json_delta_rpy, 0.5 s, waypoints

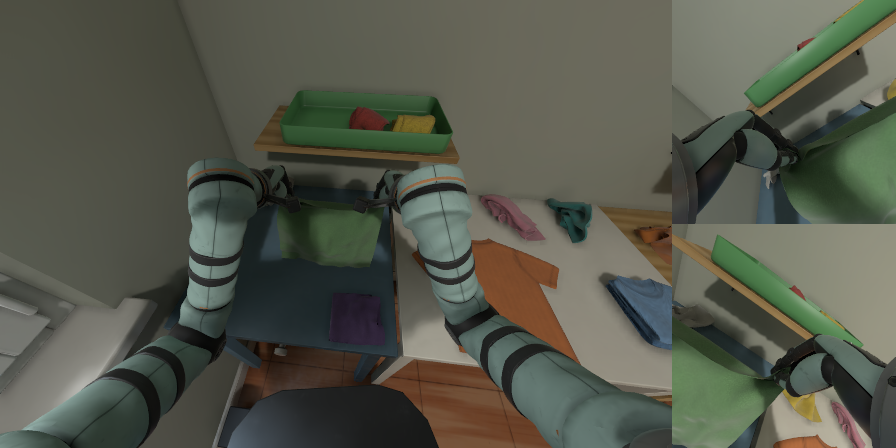R 488 -115 1026, 28 16 -94, 94 -23 24, 0, tips 14 40 101, 20 45 105, 4 45 104. L 514 77 1024, 27 -22 -94, -96 1 -28, 0, tips 12 -35 105, 19 -41 105, 3 -39 105. Base. Head -3 41. Camera 149 -5 1354, 65 -4 -76, -5 -100 1

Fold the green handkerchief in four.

{"right": {"position": {"x": -1.0, "y": 0.0, "z": -2.6}, "rotation": {"roll": -0.1, "pitch": 0.1, "yaw": 0.2}, "thumb": {"thumb_x": 1.3, "thumb_y": 11.3, "thumb_z": -5.8}, "index": {"index_x": -3.3, "index_y": -11.6, "index_z": -5.9}, "middle": {"middle_x": 0.2, "middle_y": -4.8, "middle_z": -2.3}}, "left": {"position": {"x": 0.2, "y": 0.5, "z": -0.1}, "rotation": {"roll": -0.1, "pitch": 0.3, "yaw": -0.1}, "thumb": {"thumb_x": 2.5, "thumb_y": -20.5, "thumb_z": -9.4}, "index": {"index_x": -3.3, "index_y": 13.4, "index_z": -5.8}, "middle": {"middle_x": 1.5, "middle_y": 5.0, "middle_z": -3.8}}, "base": {"forward": 0.1, "left": 0.0, "turn_left": 0.0}, "head": {"pan": 0.6, "tilt": -0.3}}
